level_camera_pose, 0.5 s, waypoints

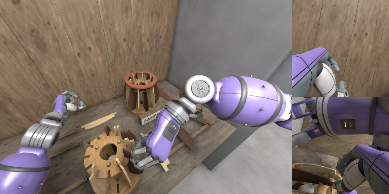R -23 310 137, -71 70 9, -17 -5 -98, 23, tips 15 26 125, 24 71 127, 6 57 120, -10 41 66. L -315 352 400, 33 51 79, 67 46 -58, 14, tips 18 -26 107, 17 -68 108, 6 -44 74, -10 -40 66. Base. Camera 558, 0 64 77, 100 0 0
R494578284429570509483495402023t500500500i500500500m500500500r500500500 L421588350533551579567546442014t500500500i500500500m500500500r500500500 B500500500

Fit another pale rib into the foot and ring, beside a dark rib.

R494578284429570509483495402071t500463498i491535497m501486456r500500499 Lt500501500i500501499
